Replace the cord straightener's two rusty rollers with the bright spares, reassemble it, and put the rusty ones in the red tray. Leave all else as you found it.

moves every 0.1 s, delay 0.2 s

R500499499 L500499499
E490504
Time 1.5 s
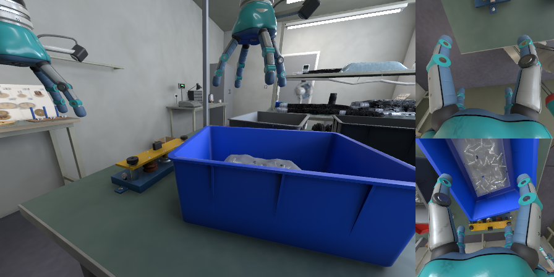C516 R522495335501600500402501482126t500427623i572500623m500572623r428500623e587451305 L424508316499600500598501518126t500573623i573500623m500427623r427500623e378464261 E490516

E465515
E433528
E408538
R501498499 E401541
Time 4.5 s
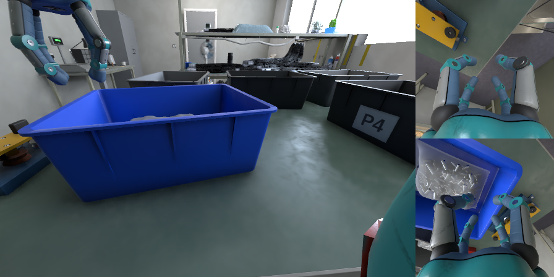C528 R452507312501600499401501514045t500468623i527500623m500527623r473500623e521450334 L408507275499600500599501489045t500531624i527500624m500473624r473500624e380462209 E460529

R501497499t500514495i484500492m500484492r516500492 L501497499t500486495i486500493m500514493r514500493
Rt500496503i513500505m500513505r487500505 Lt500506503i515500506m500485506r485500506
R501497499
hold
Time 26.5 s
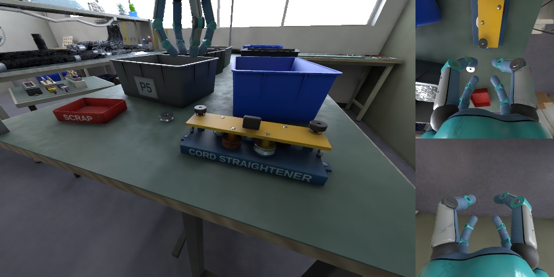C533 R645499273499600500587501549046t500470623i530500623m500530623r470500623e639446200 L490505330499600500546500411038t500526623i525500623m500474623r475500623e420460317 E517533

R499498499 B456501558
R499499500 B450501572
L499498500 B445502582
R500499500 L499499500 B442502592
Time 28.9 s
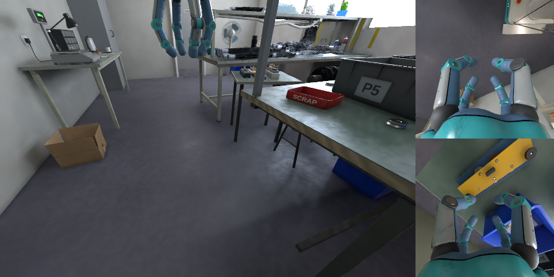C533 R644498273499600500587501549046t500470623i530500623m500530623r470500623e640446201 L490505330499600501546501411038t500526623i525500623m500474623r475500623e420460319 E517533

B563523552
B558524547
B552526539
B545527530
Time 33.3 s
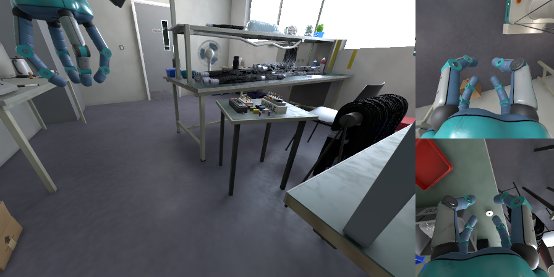C526 R603501338499600500552501585046t500470623i530500623m500530623r470500623e635449272 L441508312499600500583501444038t500526623i525500623m500474623r475500623e385463266 E487526

E407478
E443487
hold
hold
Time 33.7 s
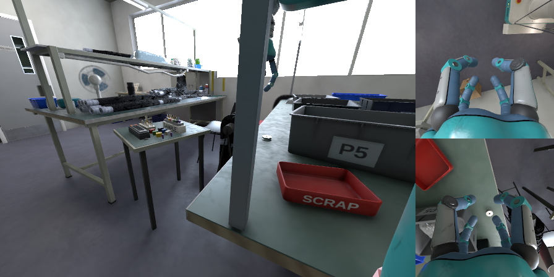C519 R530504375500600499500501600046t500470623i530500623m500530623r470500623e591452336 L405511268499600500600501496038t500526623i525500623m500474623r475500623e382466200 E456519

hold
hold
hold
hold
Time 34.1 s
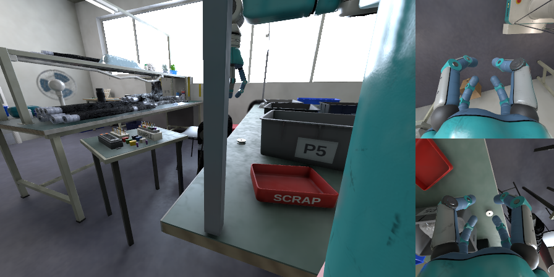C518 R516505377500600499490501600046t500470623i530500623m500530623r470500623e580452344 L402511258499600500600501506038t500526623i525500623m500474623r475500623e385466188 E450518

R505499508
R511499517
R517501527
R521504534
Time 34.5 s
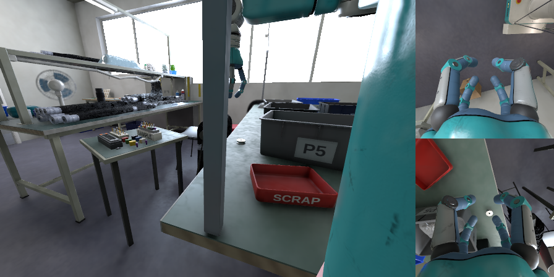C518 R516505378500600499490501600046t500470623i530500623m500530623r470500623e580452344 L402511258499600500600501506038t500526623i525500623m500474623r475500623e385467188 E450518

R524509539
R525513541
R524519539
R522525536
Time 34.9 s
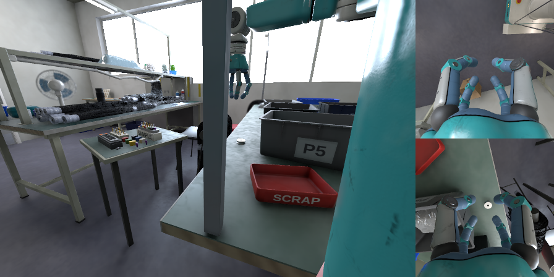C518 R524507392500600499490501600046t500470623i530500623m500530623r470500623e579454345 L402511258499600500600501506038t500526623i525500623m500474623r475500623e385466188 E450518

R520532532
R516538528
R513543521e485517508
R510545515
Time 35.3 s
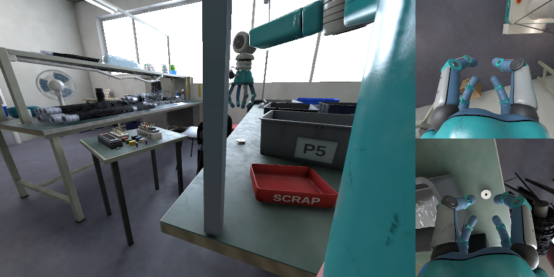C518 R534518408500600498490501599046t500470623i530500623m500530623r470500623e574459348 L402511258499600500600501506038t500526623i525500623m500474623r475500623e385466188 E450518

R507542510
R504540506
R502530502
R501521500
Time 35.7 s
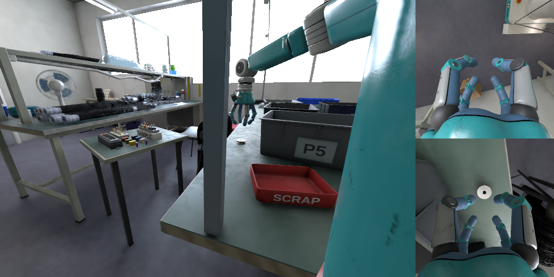C518 R538535415500600499490501599046t500470623i530500623m500530623r470500623e568468352 L402511258499600500600501506038t500526623i525500623m500474623r475500623e385466188 E450518

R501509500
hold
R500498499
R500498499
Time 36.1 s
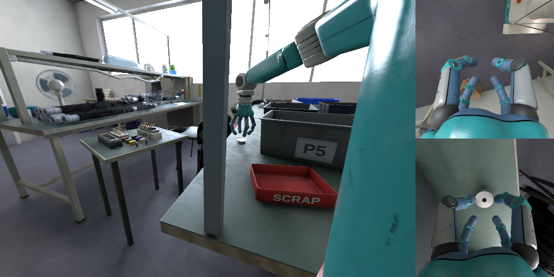C518 R539548416500600499490501599046t500470623i530500623m500530623r470500623e566473352 L402511258499600500600501506038t500526623i525500623m500474623r475500623e385466188 E450518

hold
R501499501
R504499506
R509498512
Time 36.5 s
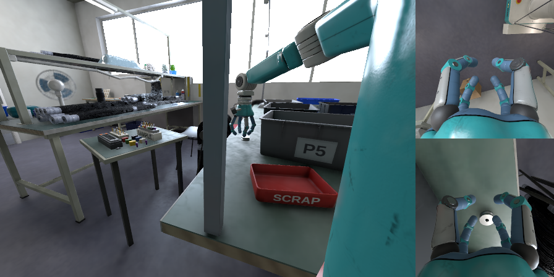C518 R538547416500600499490501600046t500470623i530500623m500530623r470500623e566473352 L402511258499600500600501506038t500526623i525500623m500474623r475500623e385466188 E450518

R511498515
R511499515
R510500515
R508500512e455526499
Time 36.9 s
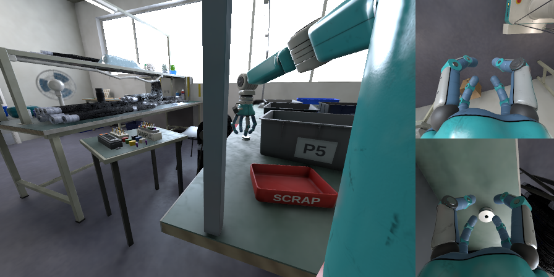C518 R541547420499600499490501600046t500470623i530500623m500530623r470500623e561477353 L402511258499600500600501506038t500526623i525500623m500474623r475500623e385466188 E450518

R504499505e464520497
R502497501e483509498
Re496503498
hold
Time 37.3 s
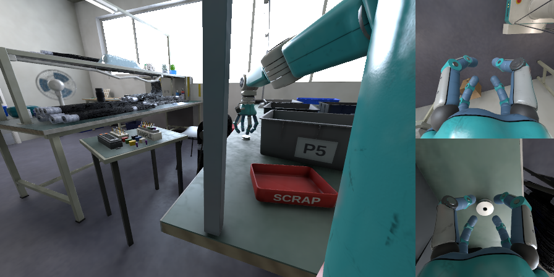C518 R544547425499600499490501599046t500470623i530500623m500530623r470500623e546486353 L402511258499600500600501506038t500526623i525500623m500474623r475500623e385466188 E450518

hold
hold
hold
hold
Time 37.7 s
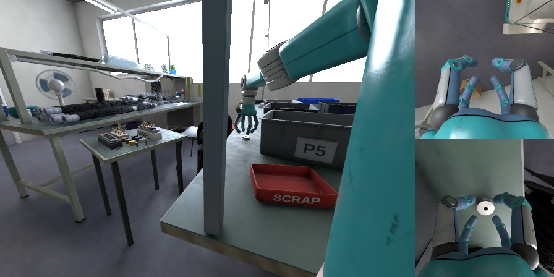C518 R544548425499600499490501599046t500470623i530500623m500530623r470500623e545487353 L402511258499600500600501506038t500526623i525500623m500474623r475500623e385466188 E450518

R501498499 B501500500
R502498499 B502500500
R502499499 B502500500
B502500500
R502499498
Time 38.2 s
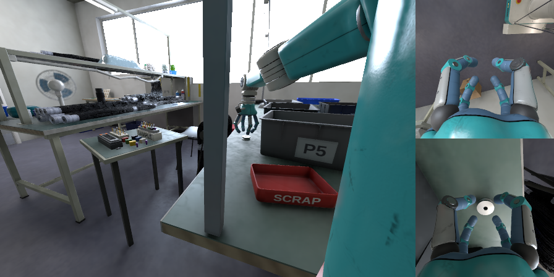C518 R544547425499600499490501599046t500470623i530500623m500530623r470500623e545487353 L402511258499600500600501506038t500526623i525500623m500474623r475500623e385466188 E450518

hold
hold
hold
B505500500
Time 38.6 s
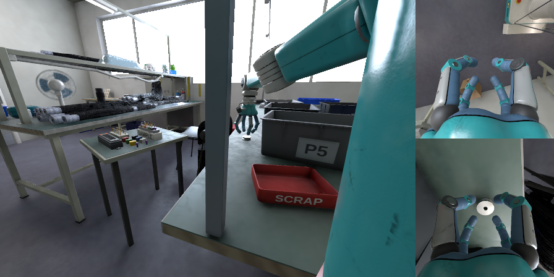C518 R545548425499600499490501599046t500470623i530500623m500530623r470500623e542489353 L402511258499600500600501506038t500526623i525500623m500474623r475500623e385466188 E450518

B518500500
B531500500
B535500500
B530500500
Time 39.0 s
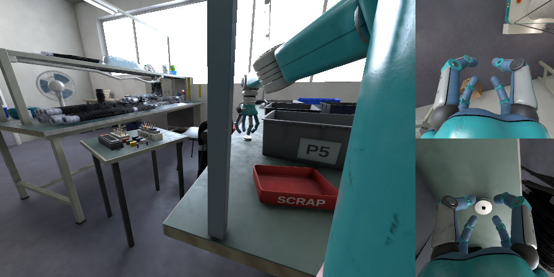C517 R545547425499600499490501599046t500470623i530500623m500530623r470500623e541489354 L402511258499600500600501506038t500526623i525500623m500474623r475500623e384467189 E450518

B517500498
hold
hold
hold
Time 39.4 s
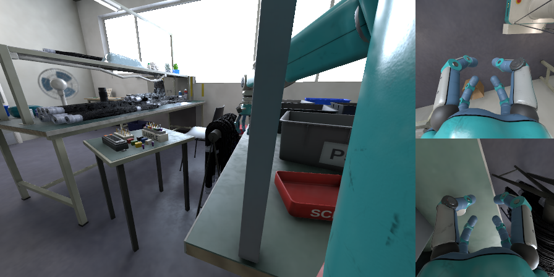C518 R545548425500600499490501599046t500470623i530500623m500530623r470500623e543488352 L402511258499600500600501506038t500526623i525500623m500474623r475500623e386466188 E450518

hold
hold
hold
hold
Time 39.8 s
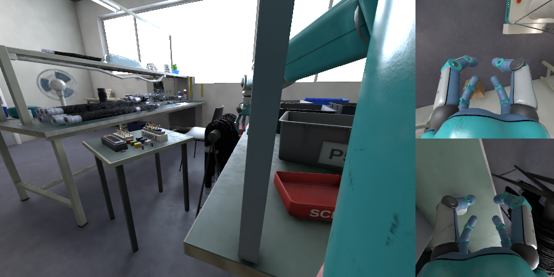C518 R545548425499600499490501599046t500470623i530500623m500530623r470500623e543489353 L402511258499600500600501506038t500526623i525500623m500474623r475500623e385466188 E450518

hold
hold
R502499499
R504500499
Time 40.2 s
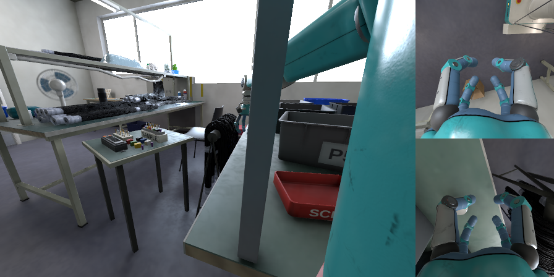C518 R545548425499600499490501599046t500470623i530500623m500530623r470500623e543489353 L402511258499600500600501506038t500526623i525500623m500474623r475500623e385466188 E450518

R507502498499501500500
R512503498498501500500e523493502
R515504497498501500500e532490502
R516502496e534490502
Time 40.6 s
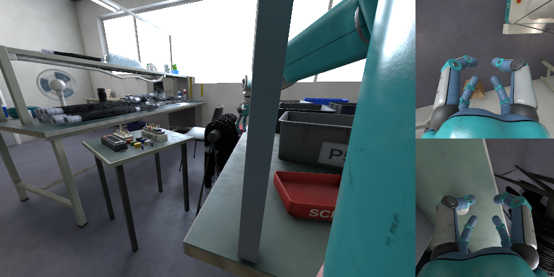C518 R546548425499600499490501600046t500470623i530500623m500530623r470500623e544489353 L402511258499600500600501506038t500526623i525500623m500474623r475500623e385466188 E450518

R516500494
R515496494
R514493493
R511490493501500500500
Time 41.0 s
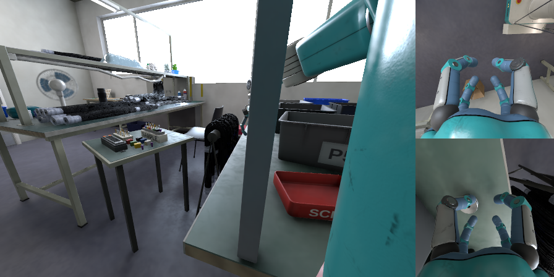C518 R553550423500600497491503600046t500470623i530500623m500530623r470500623e558484353 L402511258499600500600501506038t500526623i525500623m500474623r475500623e385466188 E450518

R509489493502499500500
R507489493502499500500e524490493
R505491495502499500500
R503494497
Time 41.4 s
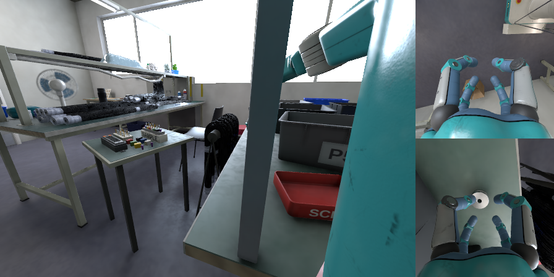C518 R558547420500600498491502600046t500470623i530500623m500530623r470500623e570478352 L402511258499600500600501506038t500526623i525500623m500474623r475500623e385466188 E450518

R501495498
hold
hold
R501499500
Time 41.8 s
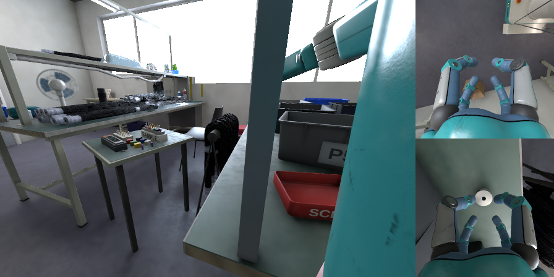C518 R559544419500600500490500599046t500470623i530500623m500530623r470500623e575475350 L402511258499600500600501506038t500526623i525500623m500474623r475500623e385466188 E450518

hold
R501501499
R501507499
R500514498
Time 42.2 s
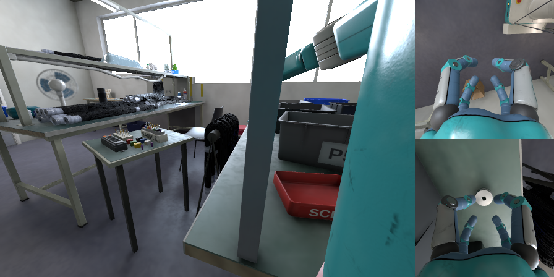C518 R559544419500600500490500600046t500470623i530500623m500530623r470500623e575475350 L402511258499600500600501506038t500526623i525500623m500474623r475500623e385466188 E450518

R500519498
R500521498
R501518499
R501513500
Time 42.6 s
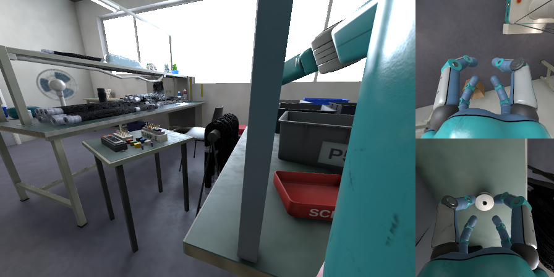C518 R559549418500600500490500600046t500470623i530500623m500530623r470500623e575478350 L402511258499600500600501506038t500526623i525500623m500474623r475500623e385466188 E450518

R500506499
R500501499
hold
hold
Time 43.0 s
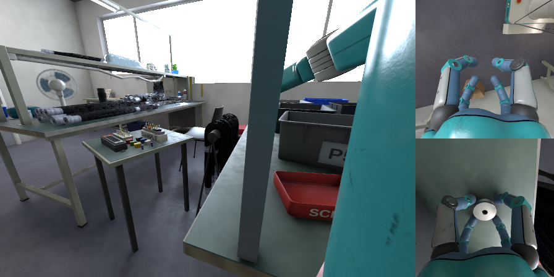C518 R559556418500600500490500599046t500470623i530500623m500530623r470500623e574482350 L402511258499600500600501506038t500526623i525500623m500474623r475500623e385466188 E450518

hold
hold
R500499500
hold
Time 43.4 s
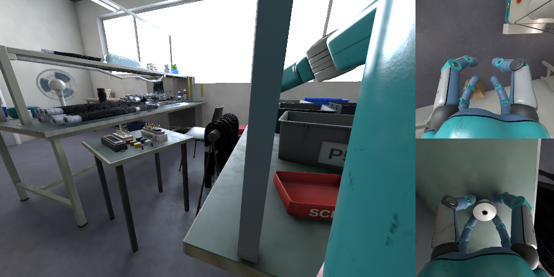C518 R559556418500600500490500599046t500470623i530500623m500530623r470500623e574482350 L402511258499600500600501506038t500526623i525500623m500474623r475500623e385466188 E450518

hold
Rt500501500
R501498500t500505500i496500500m500495500r504500500
R500497500
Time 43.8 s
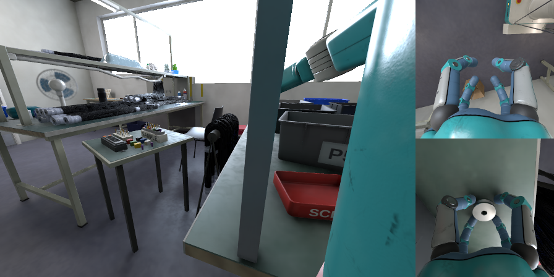C518 R559556418500600500490500599046t500470623i530500623m500530623r470500623e573482351 L402511258499600500600501506038t500526623i525500623m500474623r475500623e385466188 E450518

R500497499t500505500i496500500r504500500
Rt500500499i496500500m500495500r504500500
Rt500499500i496500500m500495500r505500500
Ri496500500m500500501r500500501
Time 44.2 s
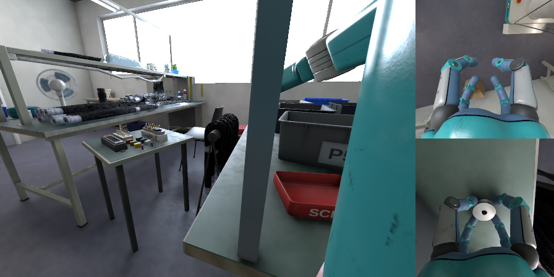C518 R559556418500600500490500599038t500474623i526500623m500526623r473500623e573482351 L402511258499600500600501506038t500526623i525500623m500474623r475500623e385466188 E450518

Rt500504499i495500498m500494498r505500498
Rt500513495i483500493m500482492r518500492
Rt500520491i473500485m500472484r528500485
R500497500t500515493i478500489m500477488r523500489
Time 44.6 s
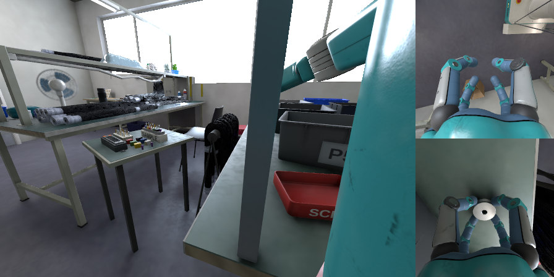C518 R559556418500600500490500599037t500474623i524500623m500525624r474500624e574481351 L402511258499600500600501506038t500526623i525500623m500474623r475500623e385466188 E450518

R500489499m500478489
R500478499
R500465497
R498456495t500515493i477500488m500477488r523500488
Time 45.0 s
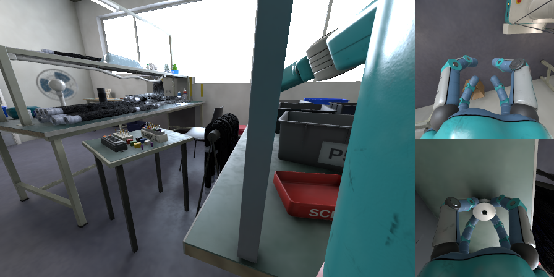C518 R559555418500600500490500599033t500476622i523500622m500523623r476500623e574481350 L402511258499600500600501506038t500526623i525500623m500474623r475500623e385466188 E450518

R495451491t500517492i475500486m500474486r526500486
R491450487t500519490i472500484m500472484r529500484
R488452481t500520490i471500483m500470483r530500483
R485456476
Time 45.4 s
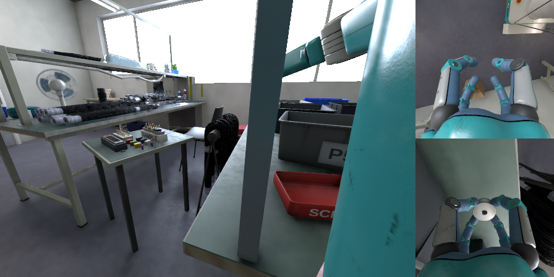C518 R557538416500600500490500599033t500476622i523500622m500523622r476500623e579471348 L402511258499600500600501506038t500526623i525500623m500474623r475500623e385466188 E450518

R481461470
R477466466
R475473462
R473479460
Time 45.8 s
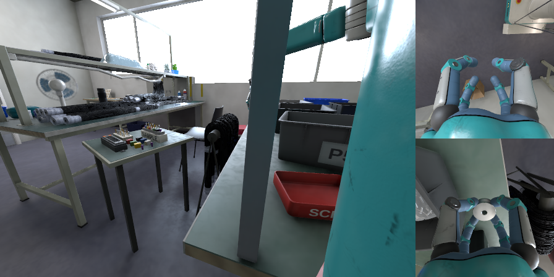C518 R551520407500600500490500600032t500476622i523500622m500522622r476500622e586461343 L402511258499600500600501506038t500526623i525500623m500474623r475500623e385466188 E450518

R472485457
R472489457
R474493460
R477496465
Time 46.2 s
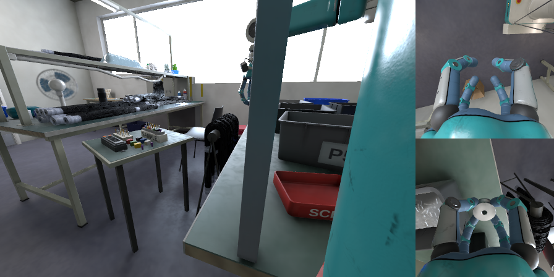C518 R541512392500600500490500600032t500476622i523500622m500522622r476500622e591455339 L402511258499600500600501506038t500526623i525500623m500474623r475500623e385466188 E450518

R482498473
R487498480
R493498490
R498498496
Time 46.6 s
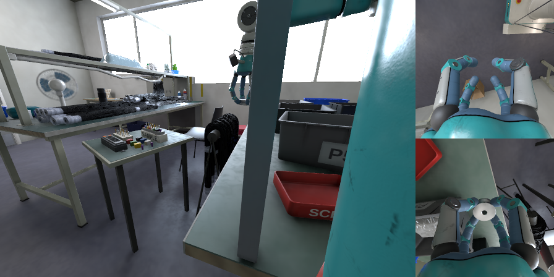C518 R529510375501600500490500600032t500476622i522500622m500522622r476500622e592454338 L402511258499600500600501506038t500526623i525500623m500474623r475500623e385466188 E450518

hold
hold
hold
B496500500
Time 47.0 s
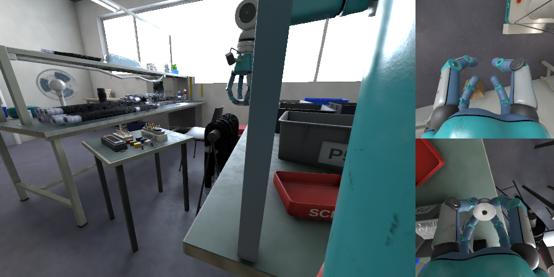C518 R528510372500600500490500600032t500476622i522500622m500522622r476500622e591454338 L402511258499600500600501506038t500526623i525500623m500474623r475500623e385466188 E450518

B487500500
B478500500
B469500499
R502498499 B461500498
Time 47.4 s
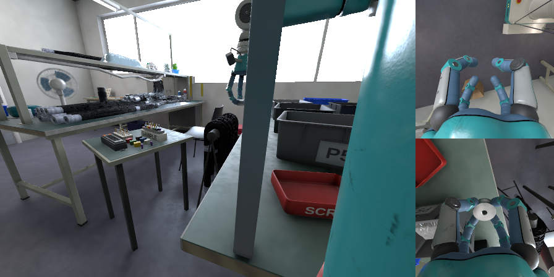C518 R528510372501600500490500600032t500476622i522500622m500522622r476500622e591454338 L402511258499600499600501506038t500526623i525500623m500474623r475500623e385466189 E450518

B453500498
B446501497
B440501497
B436501498
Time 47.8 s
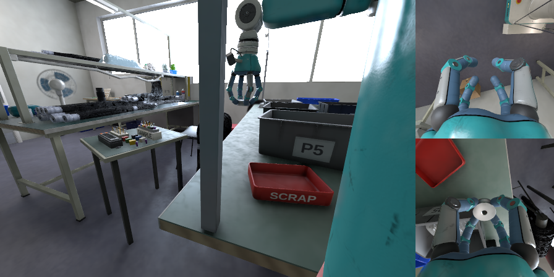C518 R528510372500600500490500600032t500476622i522500622m500522622r476500622e590454340 L402511258499600500600501506038t500526623i525500623m500474623r475500623e383466190 E450518

B432500499
B431501498
B430501498
B430500500
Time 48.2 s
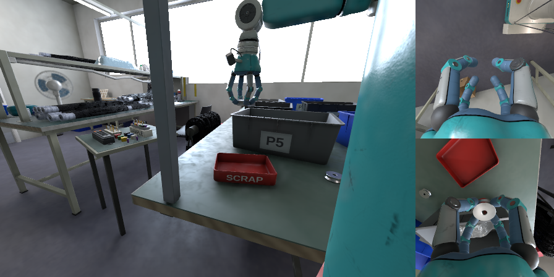C518 R528510372500600500490500600032t500476622i522500622m500522622r476500622e592454338 L402511258499600500600501506038t500526623i525500623m500474623r475500623e385466188 E450518

B431500501
B435500500
B439500500
B445500500
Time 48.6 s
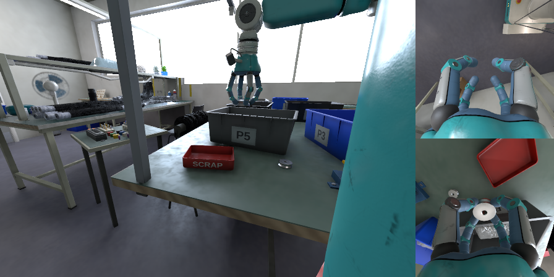C517 R528510372500600500490500600032t500476622i522500622m500522622r476500622e589454341 L402511258499600500600501506038t500526623i525500623m500474623r475500623e382466191 E450518

B452500500
B459500500
B468500500
B477500499
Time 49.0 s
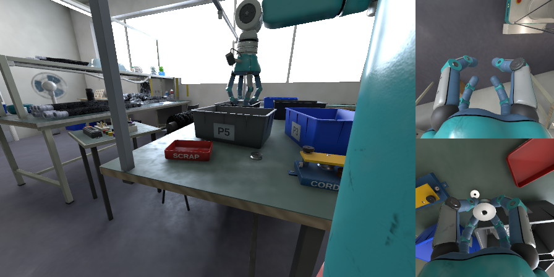C517 R528510372500600500490500600032t500476622i522500622m500522622r476500622e590454340 L402511258499600500600501506038t500526623i525500623m500474623r475500623e383466190 E450518

B486500499
B493500498
B490500493
B480500483
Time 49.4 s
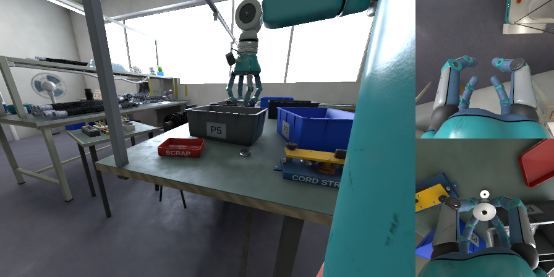C517 R528510372500600500490500600032t500476622i522500622m500522622r476500622e591454338 L402511258499600500600501506038t500526623i525500623m500474623r475500623e385466189 E450518

B468500473
R505496497 L504496498 B457500463
B448500454
B441500446
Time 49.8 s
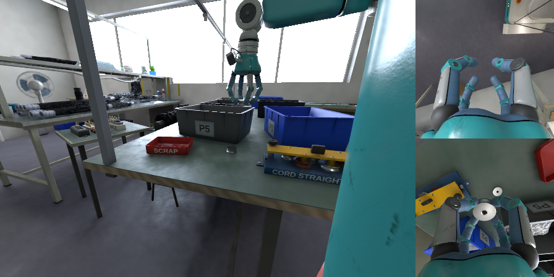C518 R528510372500600500490500600032t500476622i522500622m500522622r476500622e589454340 L402511258499600500600501506038t500526623i525500623m500474623r475500623e384466189 E450518

B437500439
R502498499t500521489i471501482m501471483r530501483 B436500434
L501499500 B439499433
B443499431
